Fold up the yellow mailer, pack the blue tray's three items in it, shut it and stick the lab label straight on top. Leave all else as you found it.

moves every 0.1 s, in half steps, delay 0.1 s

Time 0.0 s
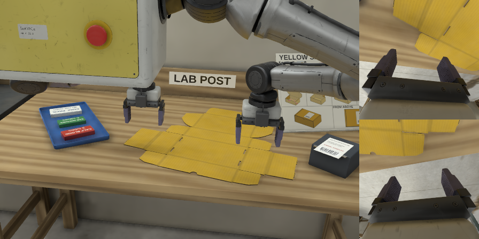C524 R554616477500600500599500487094e598548412 L474622521500600500599500488094e393581511

hold
B503500495
B511500482
B522500464
B533501448
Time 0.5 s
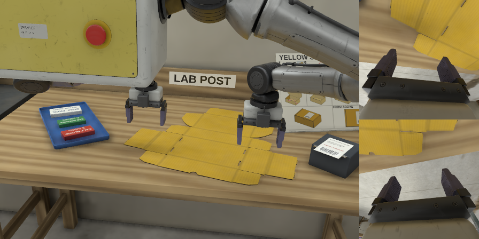C524 R557616476500600500598500483094e598548409 L479623523500600500599500483094e398581518

B540502437
B544504431
B543506430
B539507436
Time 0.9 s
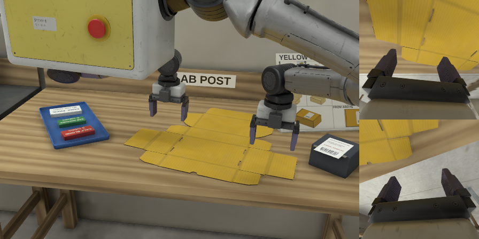C524 R566616473500600500593500464094e593548400 L498622535500600500594500465094e417581544

B531507447
B522506462
B511504481
hold
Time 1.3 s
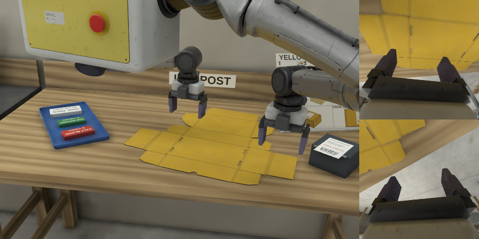C524 R569616471500600500589500454094e588548394 L509622540500600500589500454094e430581558

hold
hold
hold
hold
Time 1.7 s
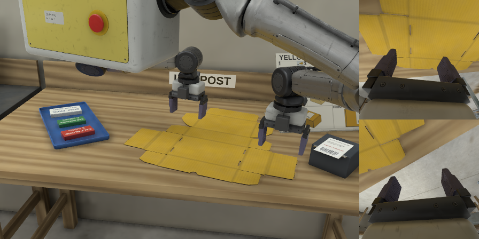C524 R569616471500600500589500454094e588548394 L509622539500600500589500454094e429581558

hold
hold
R494514512500498502460 L474510484500498498460
R484530524502496502460 L444522466498496496460
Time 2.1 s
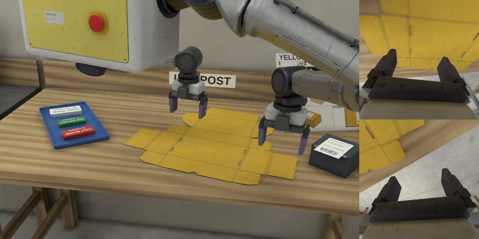C524 R569617471500600500589500454094e587550395 L508623538501600500589499455094e428582558

R472548536502492504460 L416536450498492496460
R466556542502490506460 L408538442498492496460
R468560548502490506460 L408540440498492496461
R468558548504492504500 L408538442496492496500e408520474
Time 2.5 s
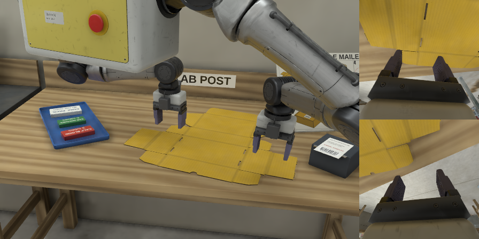C524 R563628480496600501592504460064e581566400 L490630527504600499591496460063e411588553

R472552542502492504500 L414536448496492496500e416512476
R478540532502494504500 L430528456498494496500e430508478
R490522518 L462516474
L488506488
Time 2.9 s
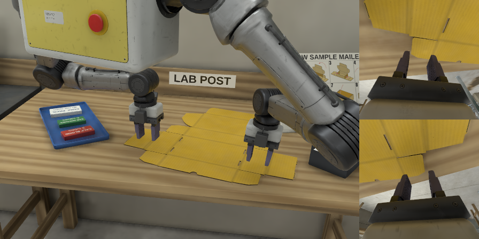C524 R558636487494600503593507464042e576575406 L476636518507600498593493464042e397590549

hold
hold
R500522498 L498522502
R500544498500498500500 L498544502500498500500
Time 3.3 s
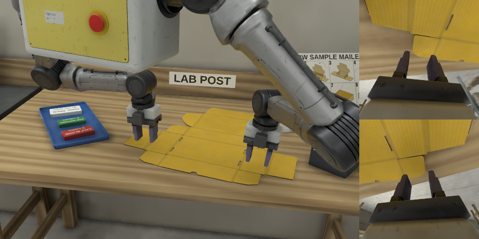C524 R559637486494600503593507464042e576576406 L476637518506600498593493464042e396590548

R500556498 L498558500
R500552500 L500554500
R500540500 L502542502
R502528502 L500528500
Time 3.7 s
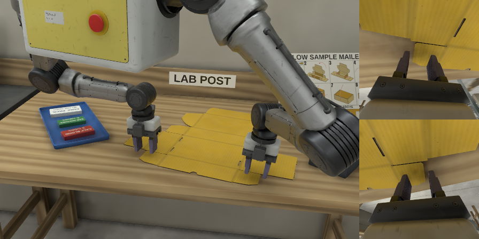C524 R559648486494600502593507465042e572579407 L476648518506600498593493464042e396592545

R502520500 L500520500
R500518500 L500518500
R500512500 L500512500
hold
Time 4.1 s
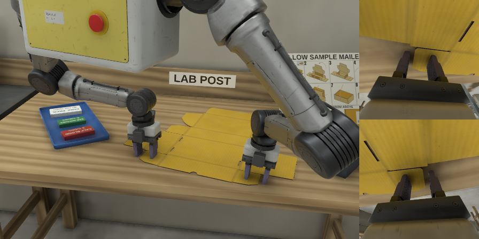C524 R559651486494600502593506465041e571581408 L476651518506600498593494464042e396593544

hold
R492504502 L508506496e508500504
R484504506 L514504494
R478502508 L520504492
R478502508 L520502492
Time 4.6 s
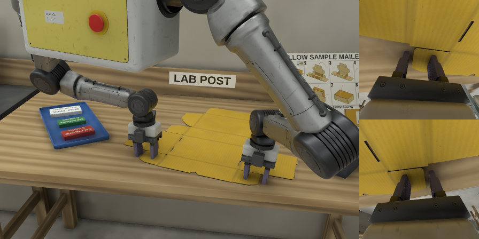C524 R557651487495600502593506465042e570582408 L477651518505600498593494464043e398593544

hold
R490498502 L512500494
R488480504 L514482494
R484460506502500504500 L516462494498500496500
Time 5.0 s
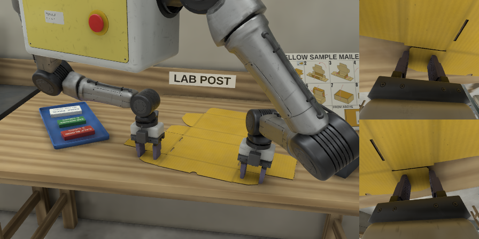C524 R556651487495600502593505464045e570582409 L478651518505600498593495465045e399593544

R476448508504500508507 L524446490496500492500
R466448512506500514500 L532444488494500486500
R458454514508498520500 L542448484492500480506
R450460518510498524500 L550456482490500476500
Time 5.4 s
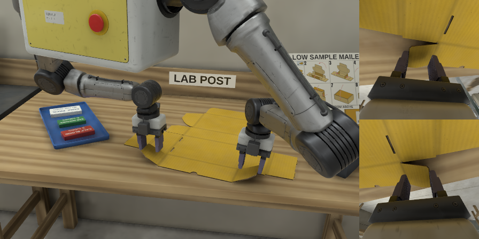C524 R553640489491600503593509464046e572580408 L481641516509600497593491465046e401593545

R442468520510500528500 L556466478488500472500e514502500
R436476522512500532500 L560478476488500468500
R432492524516500538500 L564492476486500462500
R432506524516500542500 L562508476484500460500
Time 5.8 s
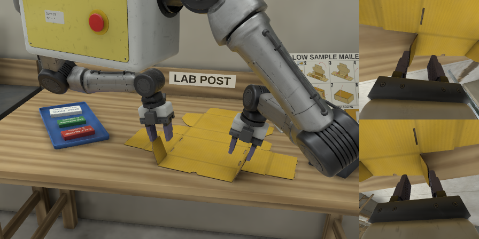C524 R543632492475596510590527465042e571581408 L492632512526596490590472466042e403593545

R436524522514500534500 L554526480486500468500
R442540520510500522500 L542540484492500480500
R454542516504500510500 L538536484
R474542512500500498500 L530542488502500502500
